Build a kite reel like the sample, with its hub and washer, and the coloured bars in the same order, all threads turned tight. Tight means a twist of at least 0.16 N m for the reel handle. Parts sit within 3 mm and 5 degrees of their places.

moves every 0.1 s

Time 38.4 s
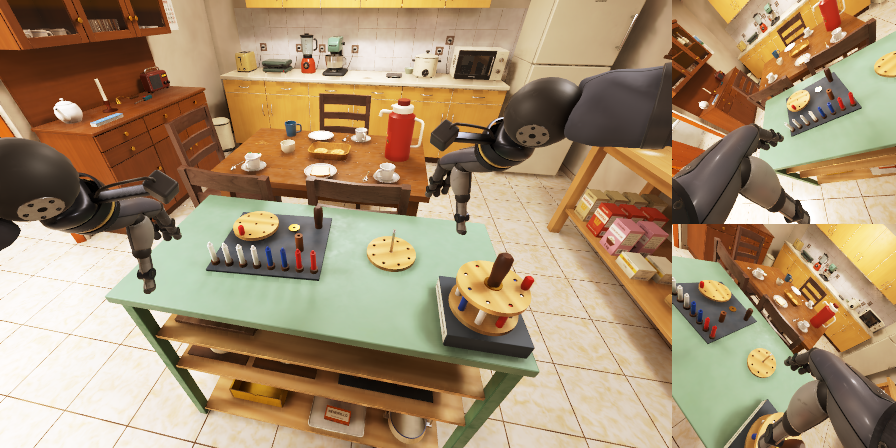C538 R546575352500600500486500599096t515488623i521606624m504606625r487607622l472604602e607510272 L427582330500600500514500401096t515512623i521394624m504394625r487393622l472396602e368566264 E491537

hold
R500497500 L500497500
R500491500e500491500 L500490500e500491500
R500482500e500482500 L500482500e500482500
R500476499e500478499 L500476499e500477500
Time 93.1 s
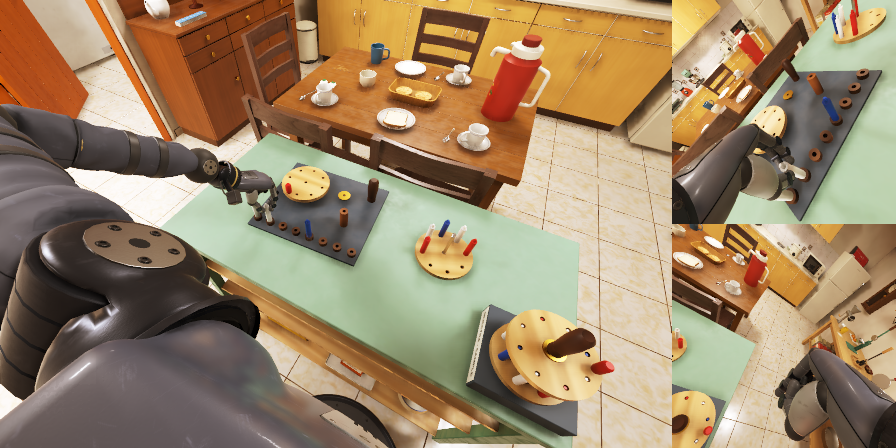C553 R624569276500600500563500577000t521544580i518548625m506544575r490540566l477539560e606504177 L449650374500600500422500438006t515463624i524443625m506442625r490460561l479460554e390549316 E539552

L501482500500501500500
L506470498500502500500t501487495r500499497l500499498
L515461495500504500500e492490487
L528463491499505500500e496496493
L540471488499506500500
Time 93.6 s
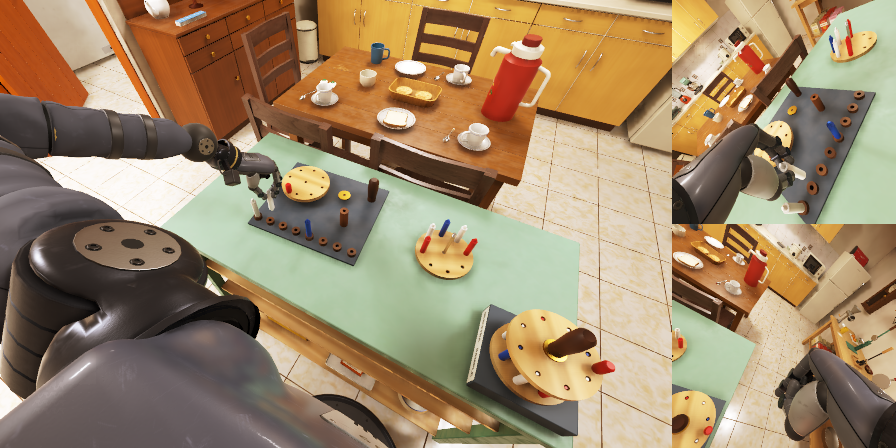C553 R624568276500600500563500577000t521544580i518548625m506544575r490540566l477539560e606504177 L455634372500600500418500442006t515463624i524443625m506442625r490459557l479460552e387544312 E539552

L548481487500506500500t501486495r499499499l500499499
L552490486500506500500
L553496486500505499500
L553498485500505499500
L553499484500505500500r500498499
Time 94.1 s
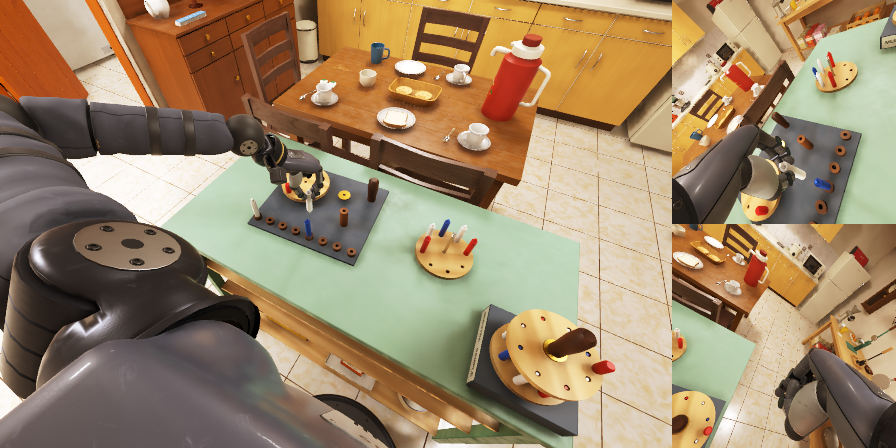C553 R624568276500600500563500577000t521544580i518548625m506544575r490540566l477539560e606503177 L483628364500600500413500451006t515463624i524443625m506442625r490458556l478459551e393553321 E539552

L553499485500504500500
L553500485500504499500e530524525
L553500485500505499500e534524524
L553500485500505500500e538526523
L552501484500505500500e542526521
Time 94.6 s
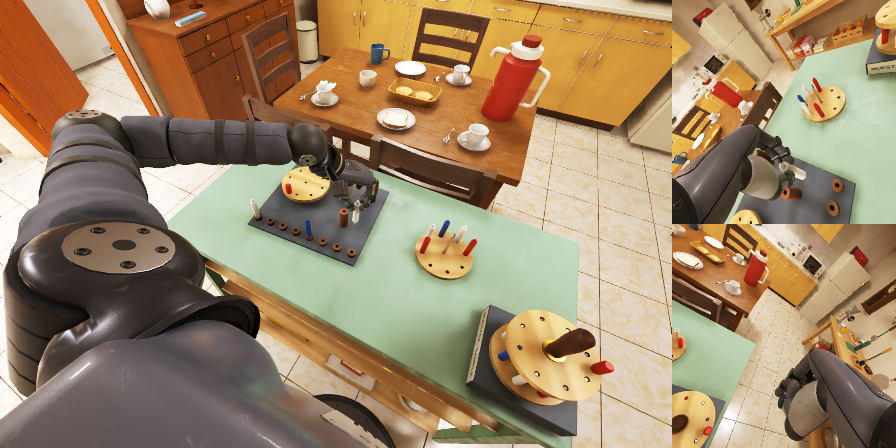C553 R624569276500600500563500577000t521544580i518548625m506544575r490540566l477539560e606504177 L512629356500600500409500459006t515463624i524443625m506442625r490457556l478459551e411568334 E539552

L552499485500505500500e544522519
L552500485500504500500
L553500484500504500500
L553500484500505499500
L552500485500505499500
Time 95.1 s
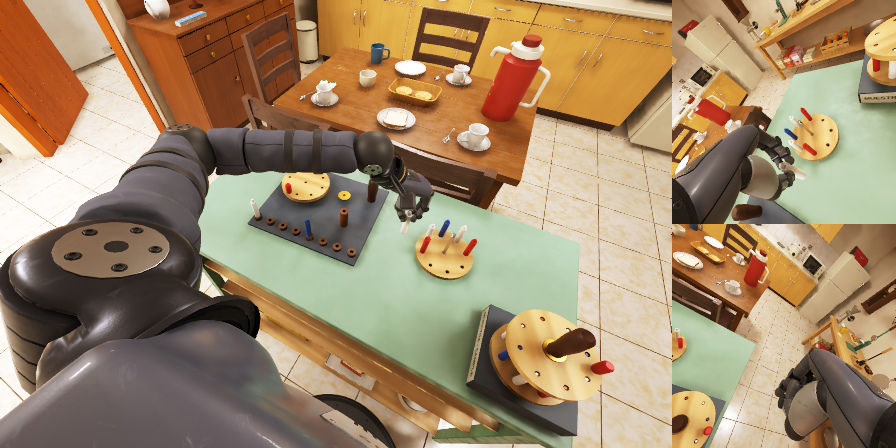C553 R624569276500600500563500577000t521544580i518548625m506544575r490540566l477539560e606504177 L541628347500600499405500467006t515463624i524443625m506442625r490457556l478459551e437579342 E539552

L552501485501505500500
L552503484501505500500
L552507484500505500500e551506498
L549514486500506499500
L544523488500506499500
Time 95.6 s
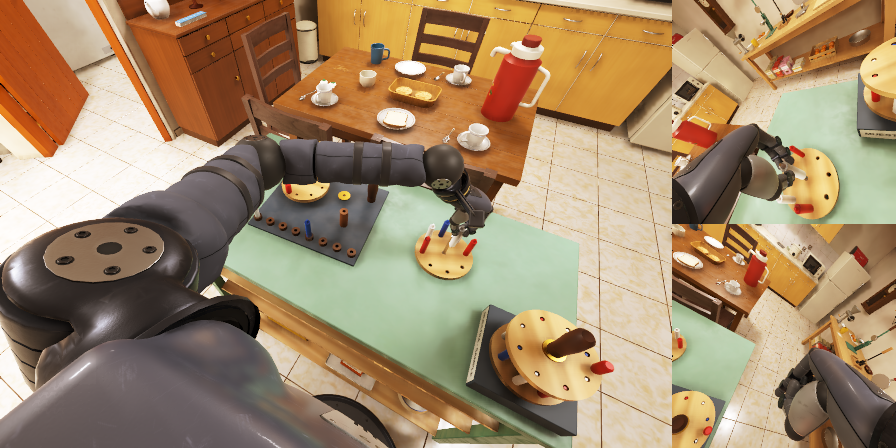C553 R624569276500600500563500577000t521544580i518548625m506544575r490540566l477539560e606504177 L569632339500600500403500477006t515463624i524443625m506442625r490457556l478459551e465585342 E539552

L532533491500505500500
L520538494501504500500
L508532497501503499500
L501521499
L499511500
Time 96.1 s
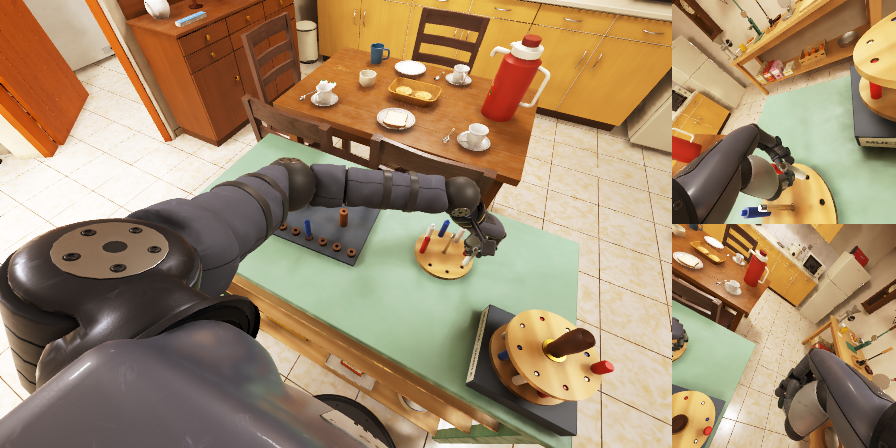C553 R624569276500600500563500577000t521544580i518548625m506544575r490540566l477539560e606504177 L579648335500600500401500484006t515463624i524443625m506442625r490457556l478459551e476592336 E539552

hold
hold
hold
hold
hold
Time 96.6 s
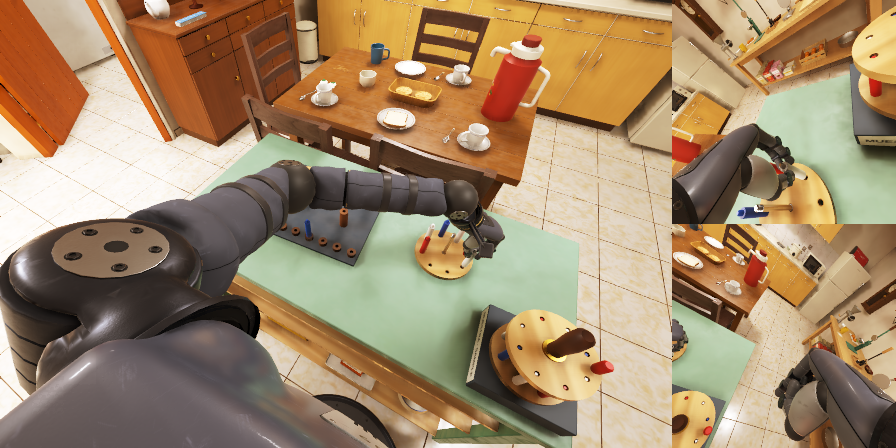C553 R624569276500600500563500577000t521544580i518548625m506544575r490540566l477539560e606504177 L579649335500600500401500484006t515463624i524443625m506442625r490457556l478459551e476592336 E539552

L498501501501500498500
L497503500502500496500
L497506499501500496500
L499507500
L500506501
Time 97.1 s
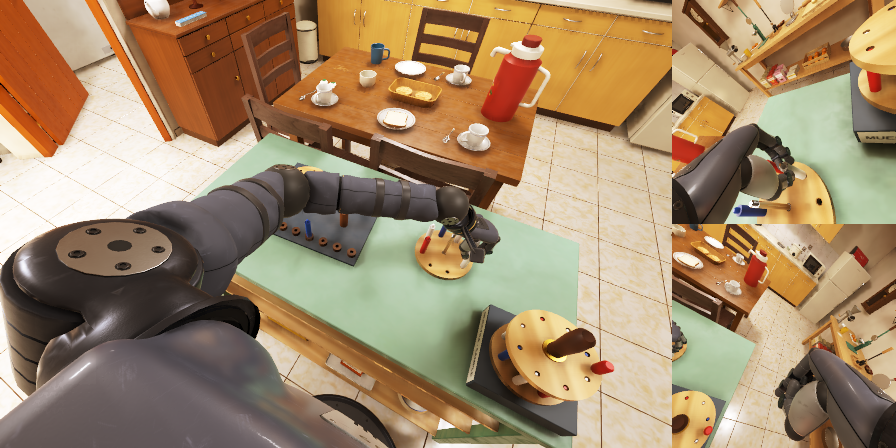C553 R624569276500600500563500577000t521544580i518548625m506544575r490540566l477539560e606504177 L579652336505600502401505484006t515463624i524443625m506442625r490457556l478459551e473594335 E539552

L500505500
L500504499
hold
hold
hold
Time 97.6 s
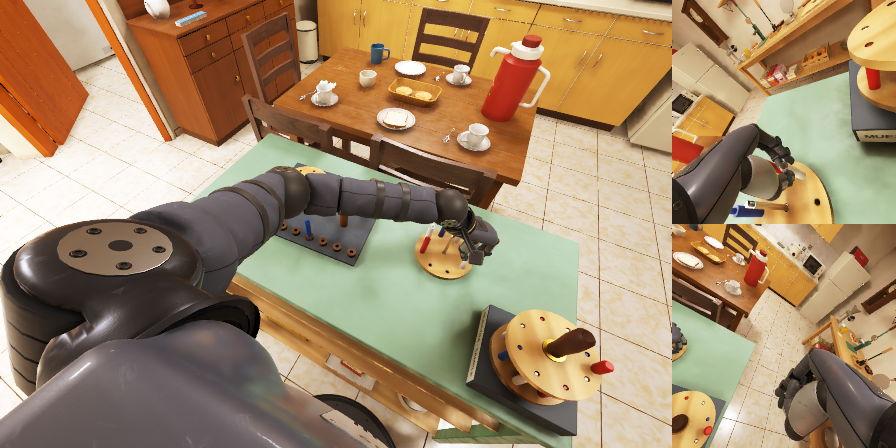C553 R624569276500600500563500577000t521544580i518548625m506544575r490540566l477539560e606504177 L579653336505600502401505484006t515463624i524443625m506442625r490457556l478459551e473595335 E539552

L500499500t500493498i499504498m500504498
Lt499500500i500501500m500501500
L500498501t500502500i500498500m500498500
L500496501t500502500i500497500m500497500
L500490500t500503500i500496500m500496500
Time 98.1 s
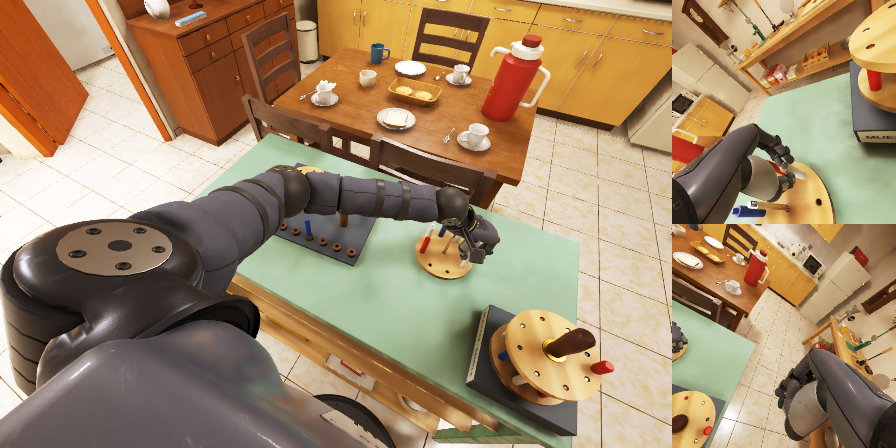C553 R624569276500600500563500577000t521544580i518548625m506544575r490540566l477539560e606504177 L579652336505600502401505484011t515466624i524440625m506439625r490457556l478459551e473595335 E539552

L498482500t500505500i500494500m500495500r500501502l500501501e498490507
L492472502500499500500r500504503l501503503
L483467505500497501500t500504500r500501505l500502505
L468472510499495501500r500501503
L455481514499494500500r500499505l500500503
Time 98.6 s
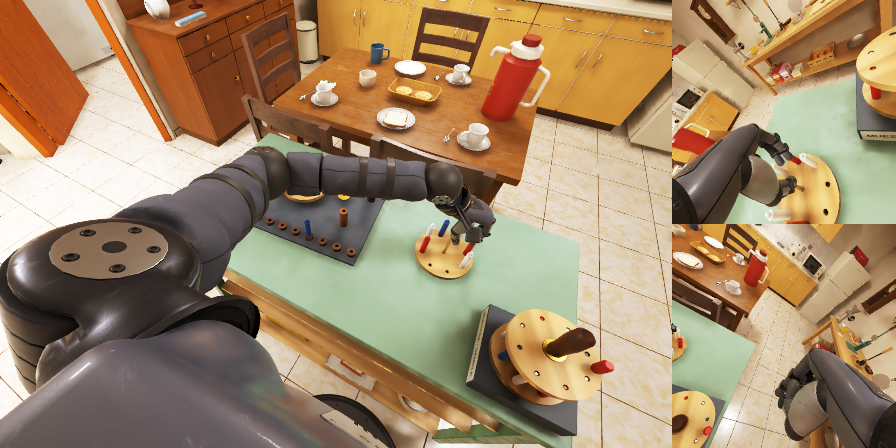C553 R624569276499600500563500577000t521544580i518548625m506544575r490540566l477539560e606504177 L568637339504600502402504478021t515471624i524435625m506435625r490459560l478461555e465588340 E539552

L448490515499494500500r500501505l500499503
L446495516500494501500r500501505
L447498516500495501500l501500502e450486500
L448499516499495501500
L448500516499495501500l501500501
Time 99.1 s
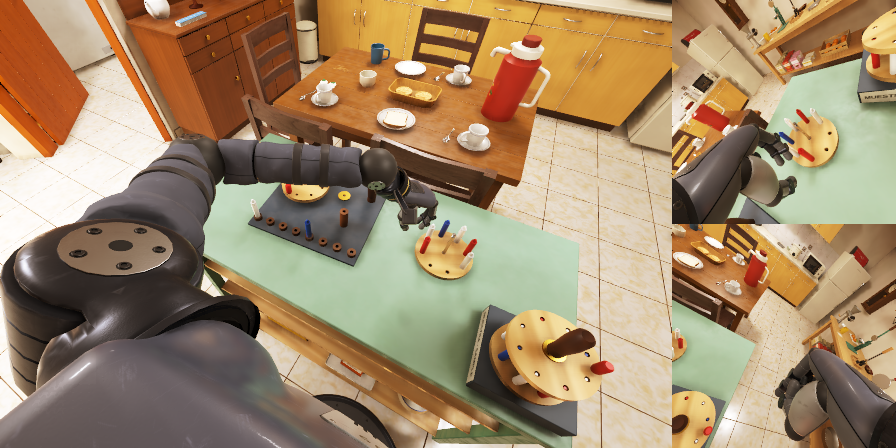C553 R624569276500600500563500577000t521544580i518548625m506544575r490540566l477539560e606504177 L539635348503600502405503468022t515471624i524435625m506435625r490460566l479461559e437582341 E539552

L447501515499495501500l500500501
L447500516499495501500
L447500516500495501500
L447500516500495500500
L448500516499495500500
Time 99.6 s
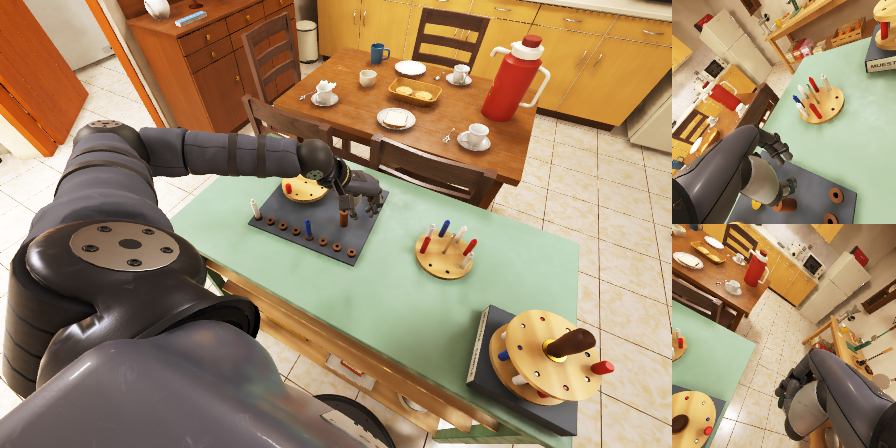C553 R624569276500600500563500577000t521544580i518548625m506544575r490540566l477539560e606504177 L510635357503600501409503459022t515471624i524435625m506435625r490460566l478461559e412572334 E539552

L448500516499495501500
L447500516500495501500
L447500516500496501500
L447500516499496501500
L447500516499495501500
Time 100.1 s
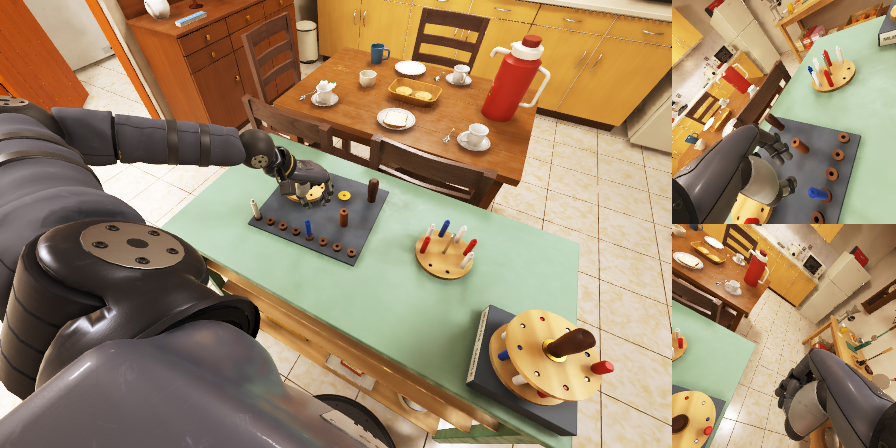C553 R624569276500600500563500577000t521544580i518548625m506544575r490540566l477539560e606504177 L481635366501600500413501451022t515471624i524435625m506435625r490460566l478461559e395556323 E539552

L448500516500495500500
L448501516500495500500
L447501516500494501500e488483483
L447502516499494501500
L449503516499494500500
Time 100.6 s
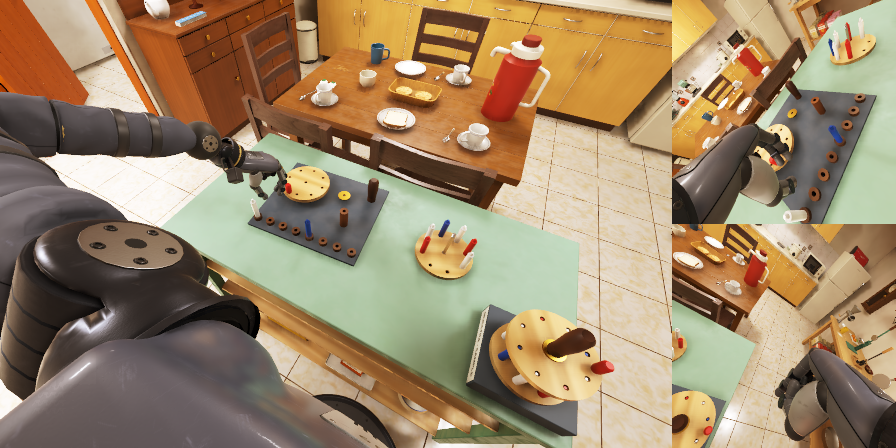C553 R624569276500600500563500577000t521544580i518548625m506544575r490540566l477539560e606504177 L452636375501600500419500442022t515471624i524435625m506435625r490460566l478461559e388545313 E539552

L454507514500495501500
L463511511500497501500
L479514506
L493515502
L499510501
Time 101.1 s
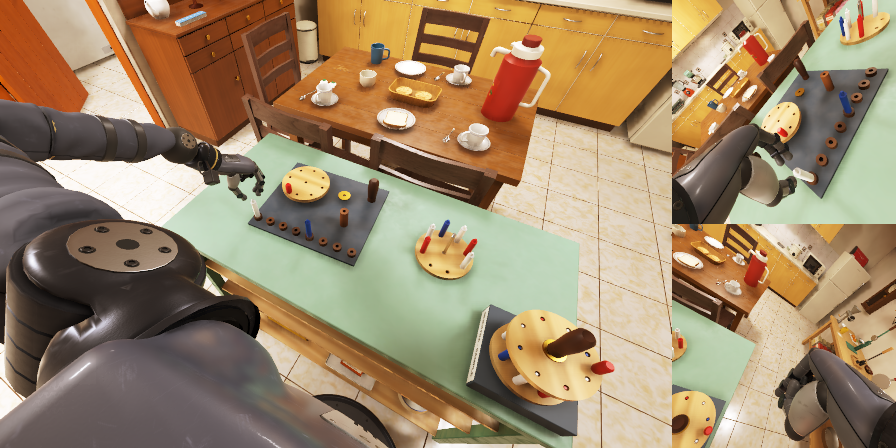C553 R624569276500600500563500577000t521544580i518548625m506544575r490540566l477539560e606504177 L439642379500600500421500439022t515471624i524435625m506435625r490460566l478461559e387546312 E539552

L501503500
hold
hold
hold
hold
L499502499
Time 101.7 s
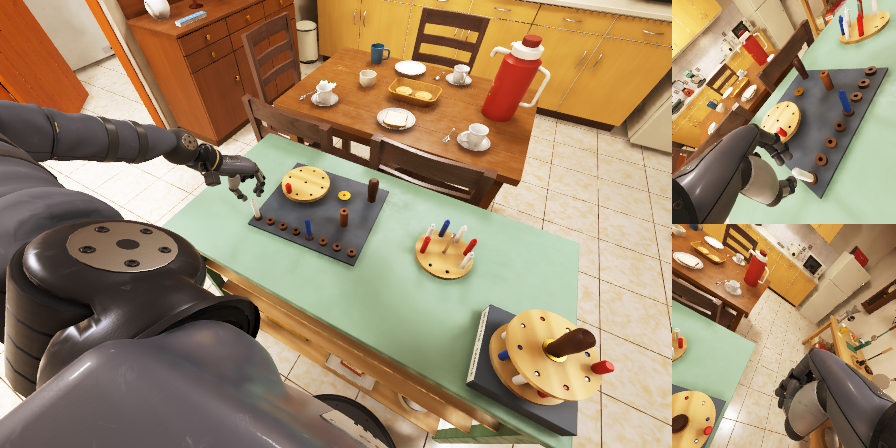C553 R624569276500600500563500577000t521544580i518548625m506544575r490540566l477539560e606504177 L439642380500600500421500439022t515471624i524435625m506435625r490460566l478461559e387546312 E539552

L499504499
L499510499
L500515499t500497500i500504500m500504500
L500516500t500496500
L500514500i500504500m500504500
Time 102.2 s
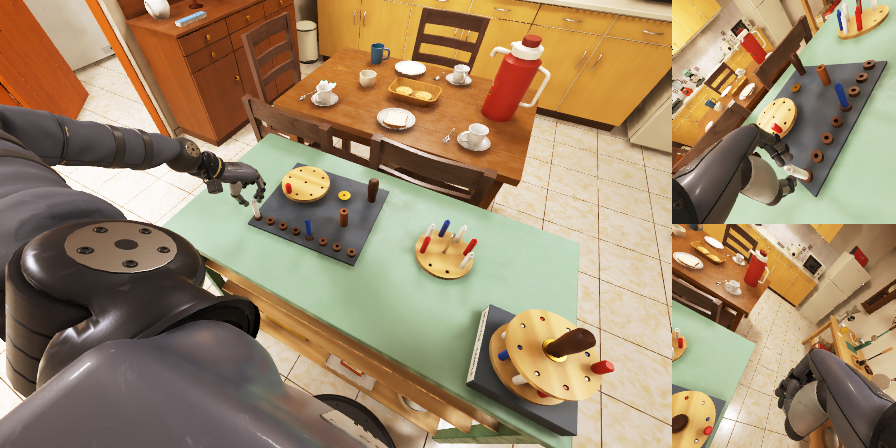C553 R624569276500600500563500577000t521544580i518548625m506544575r490540566l477539560e606504177 L439648379500600500421500439017t515469624i524438625m506438625r490460566l478461559e388549314 E539552

L500508500t500497500i499505500m500504500
L500503500t500497500m500504500
Lt500497500
Lt500501500i500501500m500499500
Lt501495499i500503499m500502499r500500499
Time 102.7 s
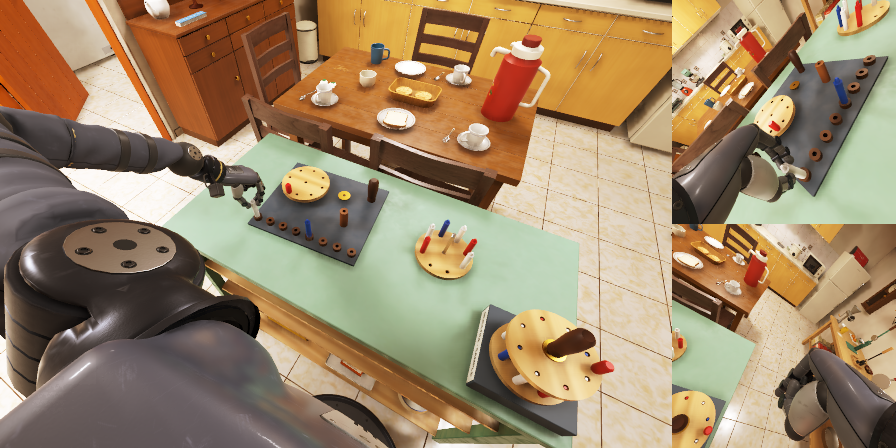C553 R624569276500600500563500577000t521544580i518548625m506544575r490540566l477539560e606504177 L439650379500600500421500439010t515467624i524441626m506442625r490460566l478461559e389550315 E539552

Lt502489497i499506498m500505498r500500497l501500497
Lt502486495i499507497m500506497
Lt501490497i499505498m500504498r500500497
L500498499t501490497i499507498m500505498r500500497l501500498
L500492499t501490497l501500498
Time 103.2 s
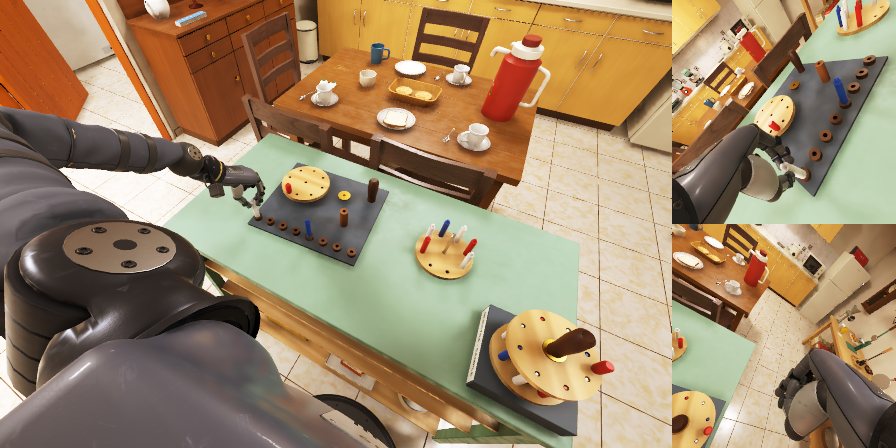C553 R624569276500600500563500577000t521544580i518548625m506544575r490540566l477539560e606504177 L439650379500600500421500439007t515465624i524442625m506443624r490460562l479461556e389550315 E539552

L501483499t501489497r500500497l500500498
L505472498500502500500t501488496r500500497l500500498
L512463497500504500500i498507497l500500498
L524463492500506500500m499505498r500499497l500499498
L536469488500507500500
